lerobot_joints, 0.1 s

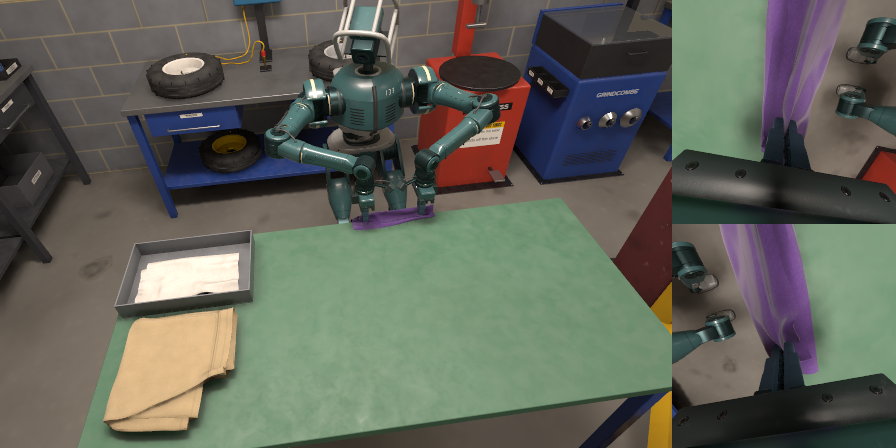R joints 95 31 -99 94 -86 83 -25, 481 -113 842, 1 1 -100, 100 -4 1, 3. L joints 101 24 -108 90 -79 76 -30, 487 85 841, 0 0 -100, -100 5 0, 4. Torso joints 289. Base. Camera 1525 -349 1823, -72 9 -69, 17 98 -5
{"right_j1.pos": 94.6, "right_j2.pos": 30.8, "right_j3.pos": -98.7, "right_j4.pos": 94.0, "right_j5.pos": -86.5, "right_j6.pos": 82.7, "right_j7.pos": -25.0, "right_grip.pos": 3, "left_j1.pos": 101.3, "left_j2.pos": 23.9, "left_j3.pos": -108.3, "left_j4.pos": 89.8, "left_j5.pos": -79.4, "left_j6.pos": 76.3, "left_j7.pos": -29.6, "left_grip.pos": 4, "t1.pos": 289.4, "forward.pos": 0.0, "left.pos": 0.0, "turn_left.pos": 0.0}

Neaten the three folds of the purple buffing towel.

{"right_j1.pos": 94.5, "right_j2.pos": 30.5, "right_j3.pos": -98.9, "right_j4.pos": 93.3, "right_j5.pos": -86.7, "right_j6.pos": 82.8, "right_j7.pos": -25.5, "right_grip.pos": 0, "left_j1.pos": 100.9, "left_j2.pos": 23.7, "left_j3.pos": -108.3, "left_j4.pos": 88.9, "left_j5.pos": -79.5, "left_j6.pos": 76.2, "left_j7.pos": -30.3, "left_grip.pos": 0, "t1.pos": 289.2, "forward.pos": 0.1, "left.pos": 0.0, "turn_left.pos": 0.0}
